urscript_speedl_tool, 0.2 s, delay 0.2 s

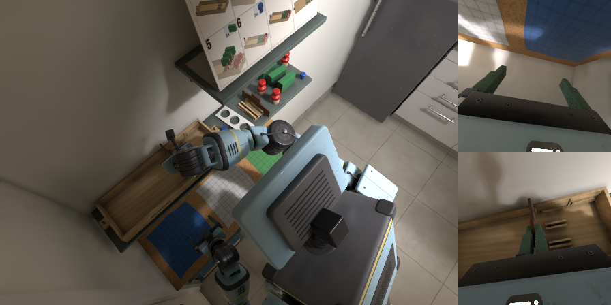R -233 812 391, -45 76 46, 71 0 70, 5. L -169 1122 196, -58 57 58, -70 1 -71, 110. Base. Camera 1978, -4 90 44, 100 4 0

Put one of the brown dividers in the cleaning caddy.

speedl(in_tool([-0.009, -0.002, -0.004, -0.01, -0.01, -0.01]), a=5) # right
rq_move(255) # right
speedl(in_tool([0.000, 0.000, 0.000, 0.00, 0.00, 0.00]), a=5) # left
rq_move(0) # left
set_base([0.000, 0.000, 0.00])
